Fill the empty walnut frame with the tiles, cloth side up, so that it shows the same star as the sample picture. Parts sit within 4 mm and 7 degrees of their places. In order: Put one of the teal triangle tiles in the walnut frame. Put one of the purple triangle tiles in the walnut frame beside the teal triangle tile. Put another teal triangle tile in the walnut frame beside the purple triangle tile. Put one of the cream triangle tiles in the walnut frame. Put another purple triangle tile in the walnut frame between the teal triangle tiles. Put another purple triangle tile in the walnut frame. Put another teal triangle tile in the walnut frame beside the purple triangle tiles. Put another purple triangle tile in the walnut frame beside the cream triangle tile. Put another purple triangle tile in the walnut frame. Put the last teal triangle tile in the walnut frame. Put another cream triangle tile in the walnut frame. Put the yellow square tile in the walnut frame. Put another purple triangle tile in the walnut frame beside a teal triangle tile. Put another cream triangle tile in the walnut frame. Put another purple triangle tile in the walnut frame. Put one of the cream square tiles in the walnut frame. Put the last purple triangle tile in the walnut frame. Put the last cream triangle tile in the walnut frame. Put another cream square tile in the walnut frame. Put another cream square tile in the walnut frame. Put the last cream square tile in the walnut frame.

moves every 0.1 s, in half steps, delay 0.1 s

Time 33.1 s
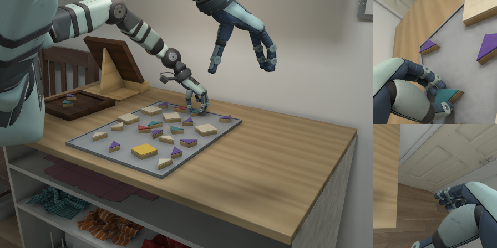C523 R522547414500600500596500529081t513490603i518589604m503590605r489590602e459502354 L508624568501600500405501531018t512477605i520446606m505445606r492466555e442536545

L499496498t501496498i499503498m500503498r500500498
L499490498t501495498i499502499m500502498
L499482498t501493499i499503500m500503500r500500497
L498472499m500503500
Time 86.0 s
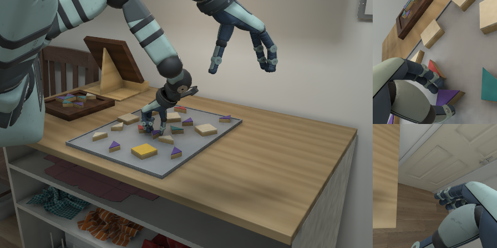C523 R522547413500600500596500529081t513490603i518589604m503590605r489590602e459502354 L475624521500600500584500446028t512481605i520441606m505440606r492466555e456520498

hold
Lt500497500i500503500m500503500
Lt500494500i500506500m500506500
Li500506500
Lt500495500i500506500m500506500
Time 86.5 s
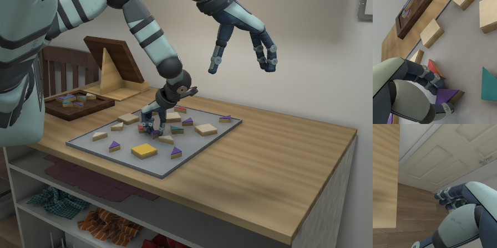C523 R522547413500600500596500529081t513490603i518589604m503590605r489590602e459502354 L475625521500600500584500446022t512478605i520443606m505443606r492466555e456520498

Lt500498499i500502499m500502499
Lt501493498i499503499m500503498r500500499
Lr500500497
L498492501t501492498i499503499m500503499
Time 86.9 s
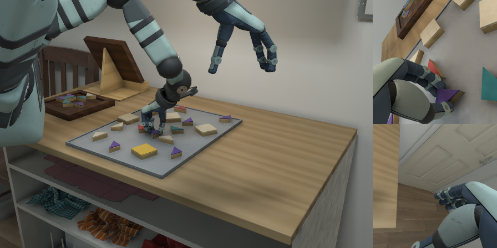C523 R522547413500600500596500529081t513490603i518589604m503590605r489590602e459502354 L475625521500600500584500446017t513476605i520446606m505446605r492466555e456520498

L498484501
L498472501i500504499r500500498
L495464503
L479464521
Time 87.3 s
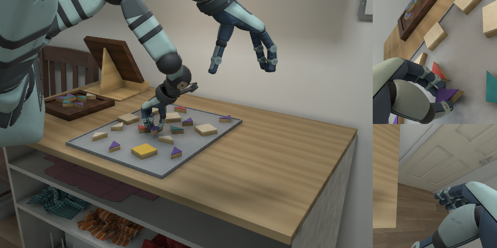C523 R522547413500600500596500529081t513490603i518589604m503590605r489590602e459502354 L475622521500600500584500446017t513476604i520446605m505446606r492466552e455518498

L461470543501502502500t500494499r500499498
L445478563503504505500
L434482577503504505500
L426486583505502505500e485482525
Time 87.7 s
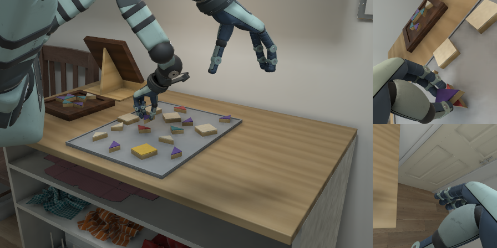C523 R522547413500600500596500529081t513490603i518589604m503590605r489590602e459502354 L466615532498600502583502444017t512476605i521447605m505446606r492465550e451511501

L426490583504502507500
L427492581506502508500
L427494581506502508500
L427494581508504509500
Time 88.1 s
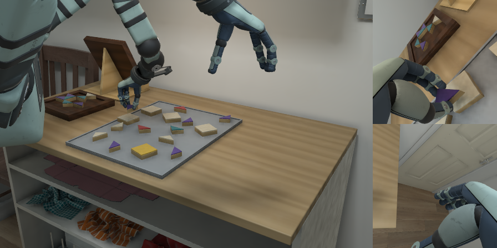C523 R522547413500600500596500529081t513490603i518589604m503590605r489590602e459502354 L451613549493600505582508443017t512476605i521447605m505446606r492465549e447508507

L426496583507504510500
L427498581507502510500
L427498581507502510500
L429500582509502511500
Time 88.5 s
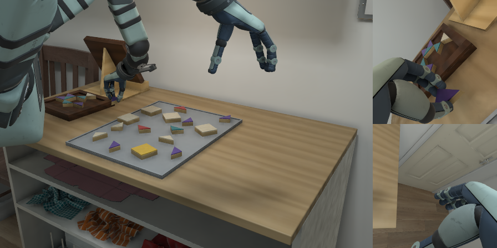C523 R522547413500600500596500529081t513490603i518589604m503590605r489590602e459502354 L436612567487599510580517442017t512476605i521447605m505446606r492465549e446509514

L429502582509502513500
L427502581511504513500
L427504579513504514500
L432506576513504514500
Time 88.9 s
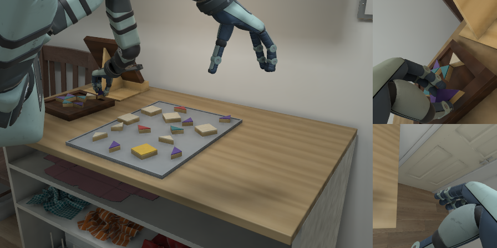C523 R522547414500600500596500529081t513490603i518589604m503590605r489590602e459502354 L421613585478596517576528442017t512476605i521447605m505446606r492465549e447515523

L438510570512502516500
L454514551513502514500
L467514534511502512500
L485508516507502506500
